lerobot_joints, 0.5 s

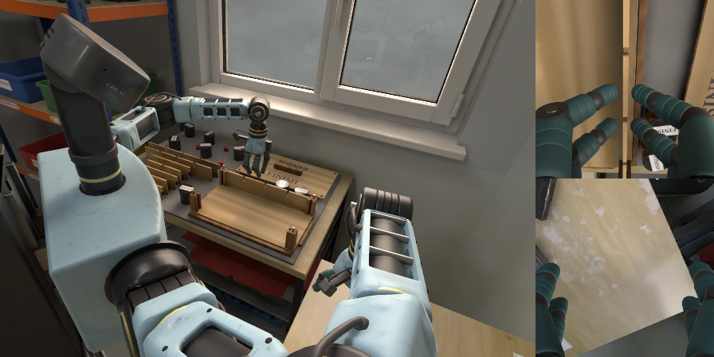R joints -3 121 13 126 -59 79 127, 364 -305 206, 0 0 -100, 0 100 0, 112, tips 19 -66 131, 19 66 131, -19 66 131, -19 -66 131. L joints 90 51 -85 88 -89 94 67, 525 268 129, -1 -2 -100, 87 50 -2, 11, tips 19 13 130, 19 -14 131, -19 -14 131, -19 14 131. Torso joints 639. Base. Camera 35 -483 700, 49 67 -56, 83 -55 6
{"right_j1.pos": -3.4, "right_j2.pos": 121.4, "right_j3.pos": 12.8, "right_j4.pos": 125.7, "right_j5.pos": -59.3, "right_j6.pos": 78.6, "right_j7.pos": 127.1, "right_grip.pos": 100, "right_thumb_x.pos": 18.6, "right_thumb_y.pos": -65.8, "right_thumb_z.pos": 131.2, "right_index_x.pos": 18.6, "right_index_y.pos": 65.7, "right_index_z.pos": 131.2, "right_middle_x.pos": -18.6, "right_middle_y.pos": 65.7, "right_middle_z.pos": 131.2, "right_ring_x.pos": -18.6, "right_ring_y.pos": -65.7, "right_ring_z.pos": 131.2, "left_j1.pos": 89.6, "left_j2.pos": 51.0, "left_j3.pos": -85.4, "left_j4.pos": 87.7, "left_j5.pos": -89.3, "left_j6.pos": 94.0, "left_j7.pos": 66.8, "left_grip.pos": 10, "left_thumb_x.pos": 18.6, "left_thumb_y.pos": 13.5, "left_thumb_z.pos": 130.0, "left_index_x.pos": 18.6, "left_index_y.pos": -13.8, "left_index_z.pos": 130.6, "left_middle_x.pos": -18.6, "left_middle_y.pos": -14.2, "left_middle_z.pos": 131.1, "left_ring_x.pos": -18.6, "left_ring_y.pos": 13.6, "left_ring_z.pos": 130.8, "t1.pos": 638.9, "forward.pos": 0.0, "left.pos": 0.0, "turn_left.pos": 0.0}

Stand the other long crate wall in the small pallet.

{"right_j1.pos": -3.7, "right_j2.pos": 121.4, "right_j3.pos": 12.7, "right_j4.pos": 125.8, "right_j5.pos": -59.6, "right_j6.pos": 78.2, "right_j7.pos": 127.2, "right_grip.pos": 100, "right_thumb_x.pos": 18.6, "right_thumb_y.pos": -65.8, "right_thumb_z.pos": 131.2, "right_index_x.pos": 18.6, "right_index_y.pos": 65.7, "right_index_z.pos": 131.2, "right_middle_x.pos": -18.6, "right_middle_y.pos": 65.7, "right_middle_z.pos": 131.2, "right_ring_x.pos": -18.6, "right_ring_y.pos": -65.7, "right_ring_z.pos": 131.2, "left_j1.pos": 88.7, "left_j2.pos": 74.2, "left_j3.pos": -84.6, "left_j4.pos": 99.6, "left_j5.pos": -88.8, "left_j6.pos": 94.3, "left_j7.pos": 55.5, "left_grip.pos": 12, "left_thumb_x.pos": 18.6, "left_thumb_y.pos": 14.6, "left_thumb_z.pos": 130.5, "left_index_x.pos": 18.6, "left_index_y.pos": -15.5, "left_index_z.pos": 131.4, "left_middle_x.pos": -18.6, "left_middle_y.pos": -15.0, "left_middle_z.pos": 131.1, "left_ring_x.pos": -18.6, "left_ring_y.pos": 14.1, "left_ring_z.pos": 130.8, "t1.pos": 641.2, "forward.pos": -0.1, "left.pos": 0.1, "turn_left.pos": 0.0}
